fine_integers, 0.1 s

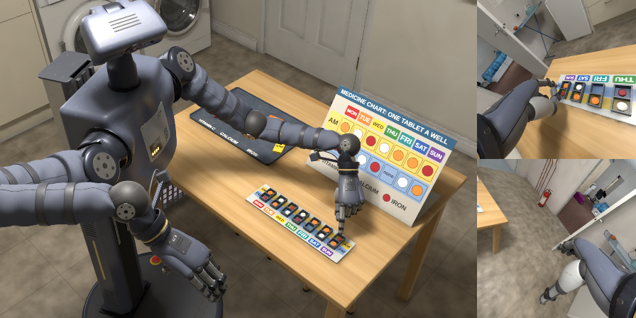R 383 -380 390, 0 0 -100, 100 0 0, 96, tips 15 -12 123, 21 106 124, 4 106 125, -13 107 122, -28 104 102. L 614 186 51, 3 -6 -100, -34 94 -7, 0, tips 32 -78 95, 29 -109 121, 5 -40 64, -10 -38 59, -22 -37 54. Base. Camera 661 -912 1236, -24 70 -67, 95 33 0
38263,-37960,38989,-22211,-22199,-4,9600,1492,-1204,12306,2112,10564,12424,394,10632,12532,-1255,10668,12163,-2816,10435,10223,61438,18596,5120,-5416,30776,-1054,0,3231,-7794,9453,2862,-10943,12130,544,-3988,6427,-956,-3772,5894,-2198,-3732,5428,0,0,0

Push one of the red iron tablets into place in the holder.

38256,-37933,38999,-22213,-22201,-2,9600,1492,-1200,12307,2113,10562,12425,393,10631,12533,-1256,10666,12164,-2816,10434,10224,61514,19309,4807,-5418,30771,-1053,0,3223,-7797,9442,2853,-10930,12134,546,-3989,6417,-958,-3776,5887,-2187,-3749,5470,-2,5,-1
